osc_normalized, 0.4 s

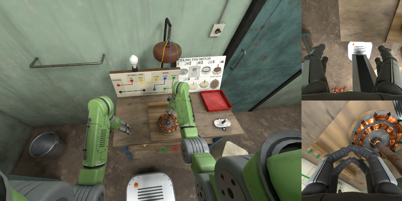R 529 -201 101, 5 6 -100, -77 64 0, 0, tips 19 -4 146, 18 4 146, -18 6 147, -18 -6 147. L 381 159 187, 0 0 -100, 0 -100 0, 126, tips 18 74 147, 18 -74 147, -18 -74 147, -18 74 147. Base. Camera 105 -8 825, 59 -6 -80, -11 -99 0

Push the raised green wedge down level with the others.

[-0.013, -0.002, -0.064, 0.000, 0.000, 0.000, 1.00, 0.000, 0.000, 0.000, 0.000, 0.000, 0.000, 0.000, 0.000, 0.000, 0.000, 0.000, 0.000, 0.000, 0.000, 0.000, 0.000, 0.000, 0.000, -1.00, 0.000, 0.000, 0.000, 0.000, 0.000, 0.000, 0.000, 0.000, 0.000, 0.000, 0.000, 0.000, 0.000, 0.000, 0.000]
